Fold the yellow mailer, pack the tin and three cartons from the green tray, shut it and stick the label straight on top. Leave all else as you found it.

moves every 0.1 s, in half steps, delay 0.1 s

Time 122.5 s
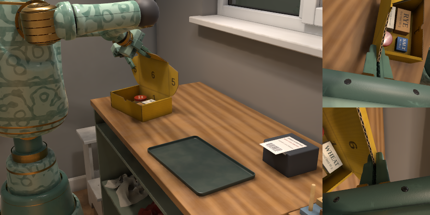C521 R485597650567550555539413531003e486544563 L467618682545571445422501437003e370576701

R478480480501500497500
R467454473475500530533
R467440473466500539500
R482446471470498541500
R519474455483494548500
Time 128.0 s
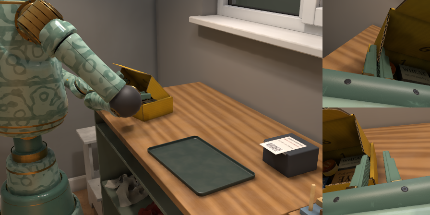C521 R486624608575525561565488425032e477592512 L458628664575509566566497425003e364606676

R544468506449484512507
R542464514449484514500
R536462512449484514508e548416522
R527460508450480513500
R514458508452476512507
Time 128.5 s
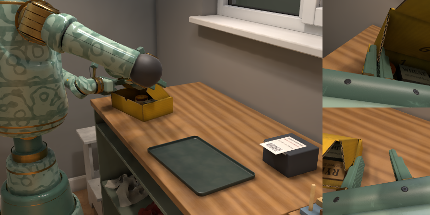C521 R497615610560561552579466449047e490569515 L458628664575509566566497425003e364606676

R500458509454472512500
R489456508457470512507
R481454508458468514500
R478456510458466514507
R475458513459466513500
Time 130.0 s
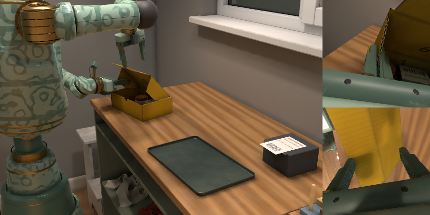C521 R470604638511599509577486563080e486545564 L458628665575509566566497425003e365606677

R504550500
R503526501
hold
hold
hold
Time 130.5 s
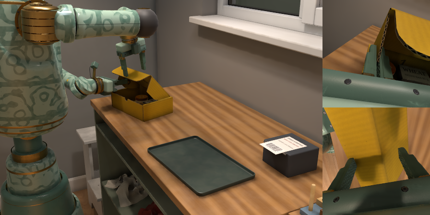C521 R471611638510599508577487563078e485549564 L458628664575508566566497425003e365606676

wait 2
R496502497502502499475 L505500504497500499514
R494504497 L504498507
R497504499 L479496486499502503500
L449494462500504504500
L435494451498506508500e459506495
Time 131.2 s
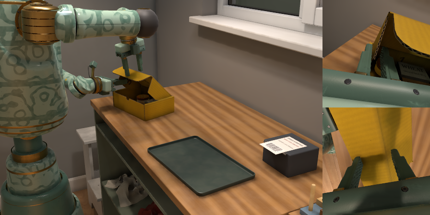C521 R470611637510599509577487562054e485549564 L453627661576510565565498424017e361607676

R499504498501500497500 L433492461492506518494e457496505
R492516493507500492500 L439488506487508534500e452468538
R486530487512500484500 L452486546484514545500e452436572
R485536485515500481500 L487488555488524545500e476416586
R487534489514500483500 L521490548493534542500
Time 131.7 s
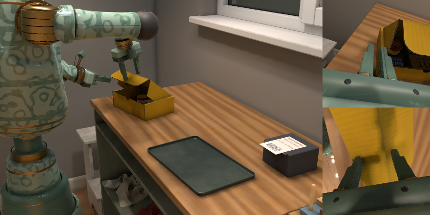C521 R467616635520597516575475561054e486552562 L440625664575541552554508416011e350595689

R493522492509500491500 L536492542494538540500
L536494542494540540496
L535494543494540540500
L532492542494540540495
L532492542496540539500
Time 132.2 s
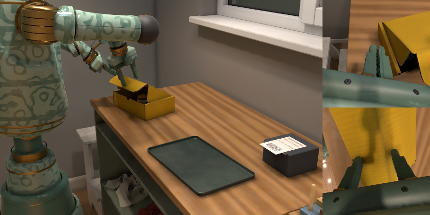C521 R466619634523595519574470560054e487554561 L450623676567571522515517403000e353572704

L535492540495540537500
L542496532496542534500
L552500520497546531500
L567508502500550525500
L581514485501554518500
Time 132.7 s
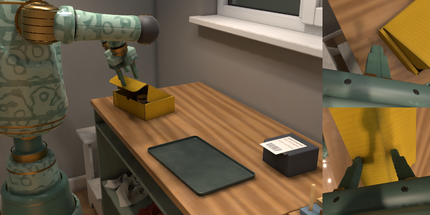C521 R466619634523595519574470560054e487554561 L464623684546588496469512406000e369564706

L590518476500554513500
L594520472500554509500
L593526465501550506500
L587534459503544505500
L570544453502528504500
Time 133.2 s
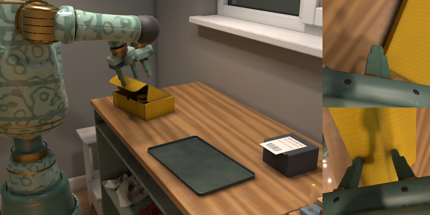C521 R466619634523595519574470560054e487554561 L489629675531592476428506431000e400568693

L550552445501512502500
L529552445
R501502502502500499503 L514544447
R506508506503500496500 L489526456
R511512508 L472508465
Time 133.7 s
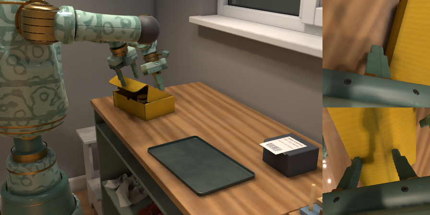C521 R466620635524595520574469560057e486555561 L496640661528593475424506435000e409574682

R508508507 L474500482
hold
hold
hold
hold
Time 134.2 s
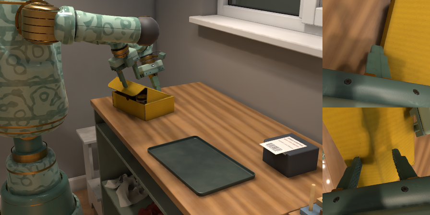C521 R467621635524595520574469560057e486555561 L493640659529593476424507435000e407575684

hold
R507508505505500493500
R515516510509500488495
R516516512511502487500
R516514512512502484491
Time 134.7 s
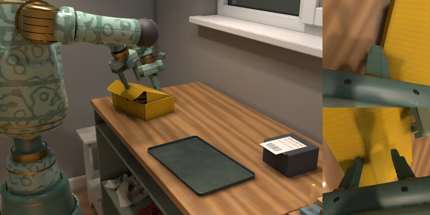C521 R469623637530592524572462558054e486558561 L493640659529593476424507435000e407575684

R512510509512500484500
R513510507512500484497
R509516504514500483500
R503522501515502481500
R498522496514502483500
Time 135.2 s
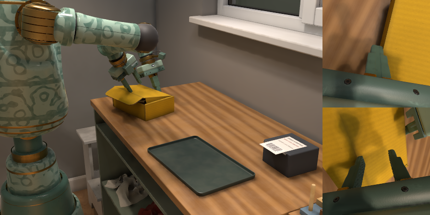C521 R470627638541585534566447553045e485562560 L493640659529593476424507435000e407575684

R497522495
R497514495489500513503
R494500494471500534512
R489492492460500547500
R486490492458500553511
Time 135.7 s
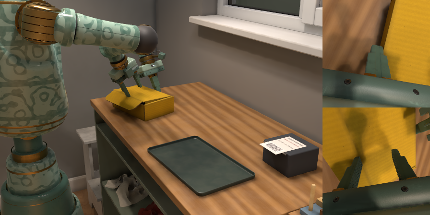C521 R468630636525595519574469560056e485561562 L493640659529593475424506435000e407575684

R486494492460500552500
R484502491464500547504
R485514490471500539500
R489526492479500528500 L499496503
R493532495490500515500 L502482517
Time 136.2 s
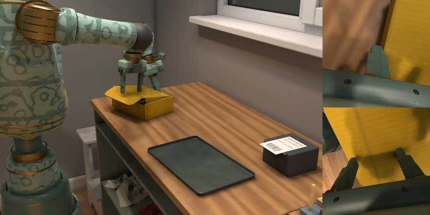C521 R465632634486598488576519562071e479562570 L493640659529593475424506435000e407575684

R496530497 L502462533
R496522497 L478444544e474466539
R497516495 L452434554
R504494491503500494500 L439432559
R513470486510500485500 L435430552500500500512
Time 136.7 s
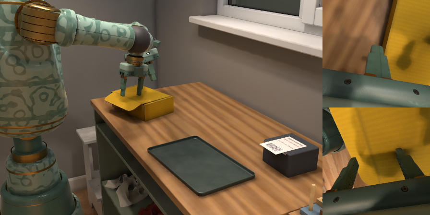C521 R465634633487599490576516563070e480563568 L485625671529592476424507435000e397567695

R518450483515502481500 L421438531504500503500
R515446482515500481500 L405450513506500503516
R509466491509500488500 L396462502507500505500
L400474493508500507500
R502498499 L437488493
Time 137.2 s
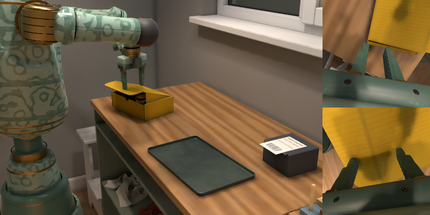C521 R469624631500600500578500563071e486556561 L460613675527594481425509435028e376558706

L477496496
hold
hold
hold
hold
R497500499
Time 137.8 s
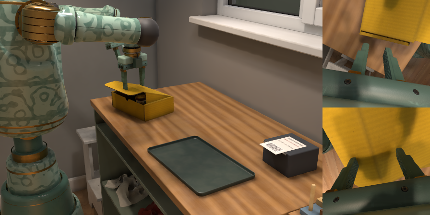C521 R469624630500600500578500563071e486556561 L458612675526595482425508435028e374557707

hold
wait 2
R500480512509498488500 L491506491502512478500
R499460523521498475500 L483514482507524458503
R496452527523498471500 L477514478507528451500
R497456524522498474500 L478512476506530449500
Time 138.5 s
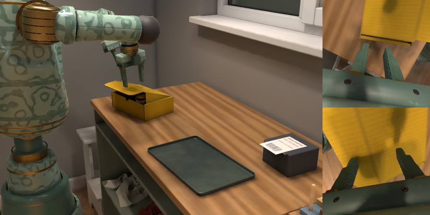C521 R469618634512599510576485563071e487551561 L456614673542588480421526445031e361561707

R501474515515498485500 L480514477506530449500
R502490504504500495500 L479512477506528449500
R500498500 L478512476504528450500
L478510476504528452500
L484506484504518466503
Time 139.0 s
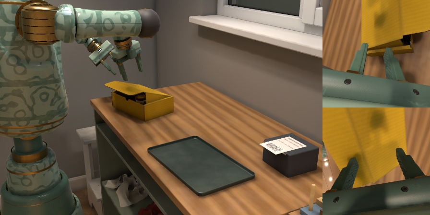C521 R469614637521596518574473562071e487549561 L450618666572562468430564469031e343563705

L491502491503510480500
L496502493500506488500
L497502495500506491500e504490503
L495502491500506491500e508482507
L498500488499506489500e520472512
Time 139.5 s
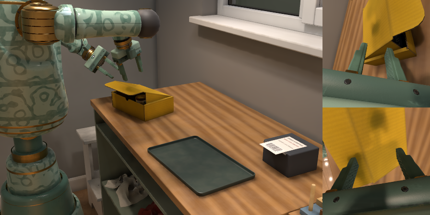C521 R469614637521596518574473562071e487549561 L447620664578550462439576476034e342561706

L497502490500506491500e527460517
L494502501502504492500e526460513
L491504500501504490500
L489504492501508486500
L482508485505516472500
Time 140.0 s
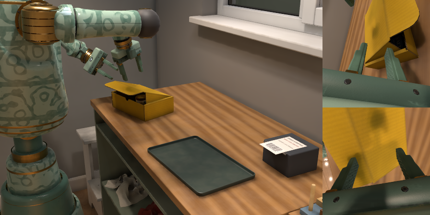C521 R469614637521596518574473562071e487549561 L446620663581543459447582480034e347553708

L475510479507524458500
L470510473505528451500
L467512473505530451503
L468512474507528451500
L470510478505526454500
